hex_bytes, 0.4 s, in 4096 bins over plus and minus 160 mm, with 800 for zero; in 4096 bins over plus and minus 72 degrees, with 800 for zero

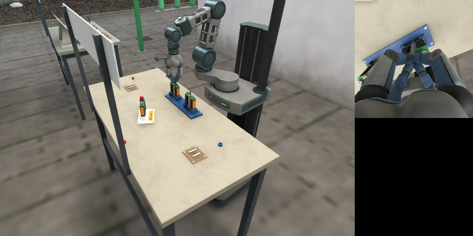R -32 593 1235, 0 100 0, 67 0 75, 3, tips 0 -11 155, 11 0 155, 0 11 156, -11 0 155. Base. Camera 732, -1 58 81, 100 2 0

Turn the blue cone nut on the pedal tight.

801801807803801609D9E8006E98749628008A88009678AD6948008A8800800800
